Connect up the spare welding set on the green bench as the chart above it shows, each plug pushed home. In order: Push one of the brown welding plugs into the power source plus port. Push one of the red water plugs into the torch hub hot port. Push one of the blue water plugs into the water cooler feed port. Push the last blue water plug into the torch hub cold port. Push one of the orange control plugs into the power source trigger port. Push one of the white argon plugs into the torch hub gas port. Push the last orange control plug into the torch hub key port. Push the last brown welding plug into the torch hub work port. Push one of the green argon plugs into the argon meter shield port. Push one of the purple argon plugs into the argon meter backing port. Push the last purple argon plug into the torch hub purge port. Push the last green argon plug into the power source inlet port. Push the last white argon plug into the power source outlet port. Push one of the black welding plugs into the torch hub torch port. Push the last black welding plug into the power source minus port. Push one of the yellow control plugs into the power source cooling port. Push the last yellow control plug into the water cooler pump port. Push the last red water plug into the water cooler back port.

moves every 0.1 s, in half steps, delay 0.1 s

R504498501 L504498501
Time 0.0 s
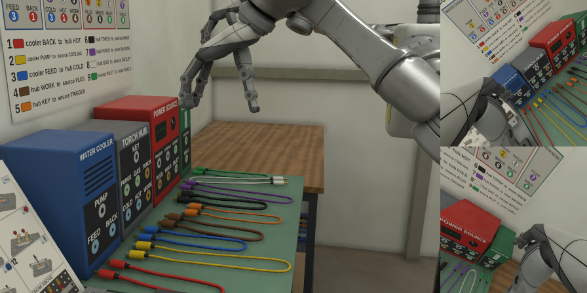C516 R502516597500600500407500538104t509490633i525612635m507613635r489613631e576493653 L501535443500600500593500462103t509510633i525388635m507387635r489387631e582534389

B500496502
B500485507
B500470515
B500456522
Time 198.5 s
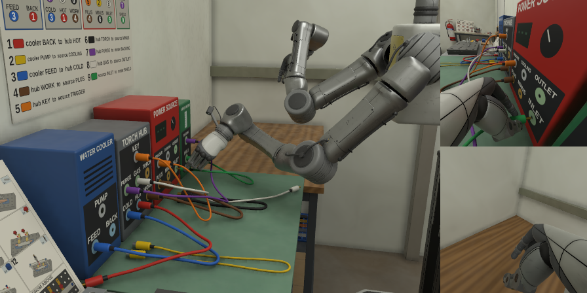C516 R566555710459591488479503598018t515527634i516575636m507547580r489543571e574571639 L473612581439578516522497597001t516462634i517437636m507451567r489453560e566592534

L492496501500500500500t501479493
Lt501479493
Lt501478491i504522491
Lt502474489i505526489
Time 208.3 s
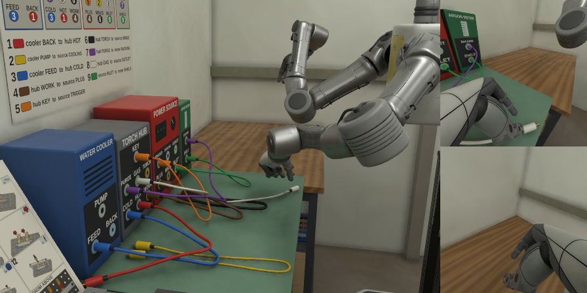C516 R566555710459591488479503598018t515527634i516575636m507547580r489543571e574571639 L555617569547579538566497425007t516466634i517433635m507453581r489456571e576557448

L525546521
L511534508
L505518503
hold
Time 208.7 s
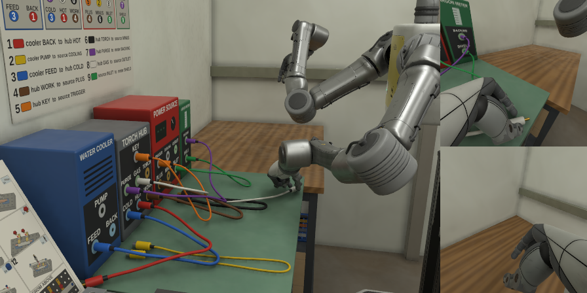C516 R565555710459591488479503598018t515527634i516575636m507547580r489543571e574571639 L558624571547579539567497426007t516466634i517433635m507453581r489456571e580566451

hold
Lt500499500i500501500
Lt500496500i500504500
hold
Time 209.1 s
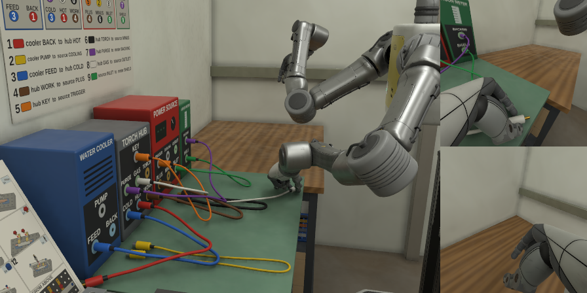C516 R566555710459591488479503598018t515527634i516575636m507547580r489543571e574572639 L558625571547579539567497426006t516466634i517433635m507453581r489456571e580566451

Lt500496500i500505500
Lt500494498i501507498m500500499
Lt502479492i504522491m500500497r500500497
Lt504466484i507533482m500500496
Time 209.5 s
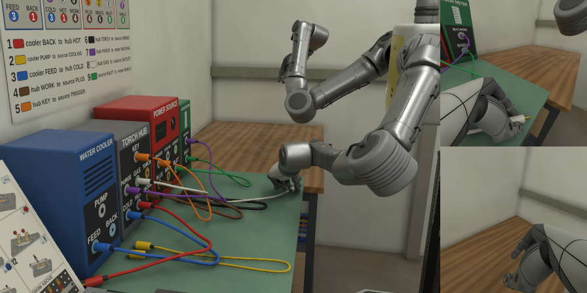C516 R565555710459591488479503598018t515527634i516575636m507547580r489543571e574572639 L558625571547579539567497426003t516464634i517436636m507453580r489456571e580566451

Lt503473489i505525488r500500497
Lt501483494i503517493m500500497r500500497
Lt501484494i503516493m500500497r500500497
Lt501483494m500500497r500500497
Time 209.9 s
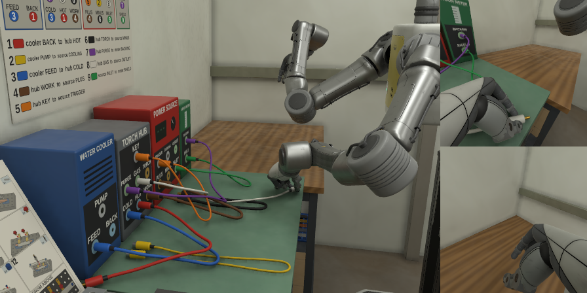C516 R566555710459591488479503598018t515527634i516575636m507547580r489543571e574572639 L558625571547579539567497426001t516462634i517437635m507452576r489456567e580566451

Lt501483494m500500497r500499497
Lt501483494m500500497r500499497
Lt501484494m500500497r500499497
Lt501484494m500500497r500499497e516522502
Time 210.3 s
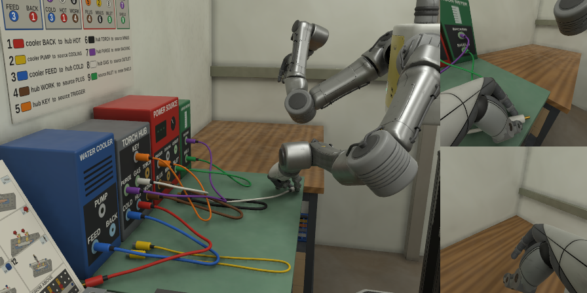C516 R565555710459591488479503598018t515527634i516575636m507547580r489543571e574572639 L558625571547579539567497426001t516462633i517437635m507452572r489455563e580566451

Lt501484495m500500497e539550506
Lt501483495i503517494m500499497r500499499e554566512
L502498502500500502500t501481494i503519493r500499499e559572520
Lt502477491i504522491e563576529
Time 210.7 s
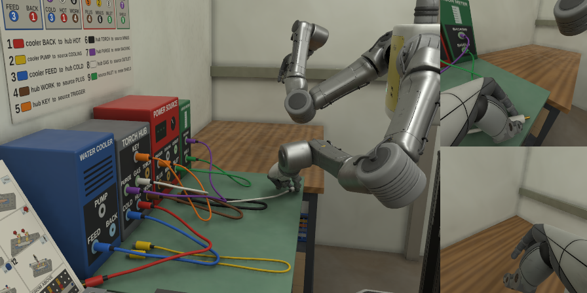C516 R566555710459591488479503598018t515527634i516575636m507547580r489543571e574571639 L558625571547579540567497426001t516463634i518438635m507451568r489454560e590578453

Lt503473488i505525488e566578537
L502494502t503469486i502529485e561572544
L500470502498498500500t504468484i500529483e533542530
L499444504498492500500t503471485i505529483e502514514
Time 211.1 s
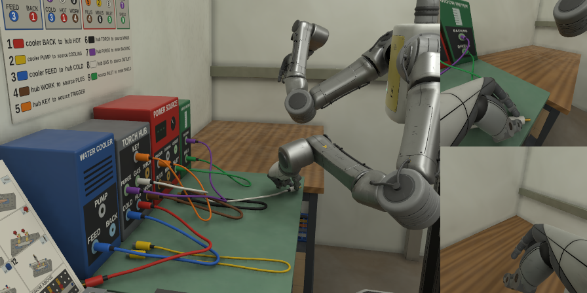C516 R566555710459591488479503598018t515527634i516575636m507547580r489543571e574572639 L558623571546579540567498426000t518457632i518442634m507451568r489454560e602591460

L490420516500480500500t503470484i506530482e490510516
L483416525500470500500t503469483i506531481e492522531
L480422529500464500500t503469483
L478430529500462500500t503470484i506530482
